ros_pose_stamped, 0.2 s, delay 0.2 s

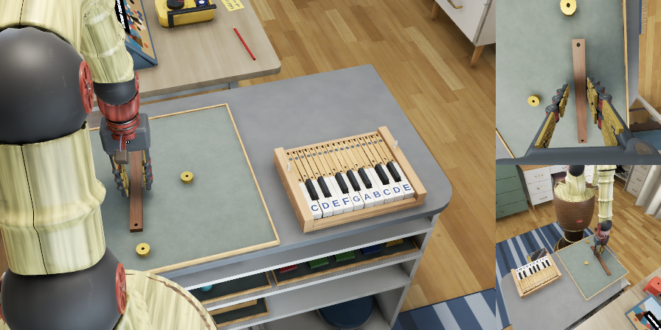R 531 53 778, -1 0 -100, -13 99 0, 36. Base. Camera -278 -196 1754, 66 1 -75, 2 -100 1
pose: {position: {x: 0.5311, y: 0.0535, z: 0.7781}, orientation: {x: 0.067, y: -0.998, z: -0.002, w: 0.005}}
gripper: {position: 0.0358}
base: {forward: 0.0000, left: 0.0000, turn_left: 0.000}

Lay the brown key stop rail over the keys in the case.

pose: {position: {x: 0.5313, y: 0.0534, z: 0.7751}, orientation: {x: 0.068, y: -0.998, z: -0.001, w: 0.005}}
base: {forward: 0.0001, left: 0.0000, turn_left: 0.000}
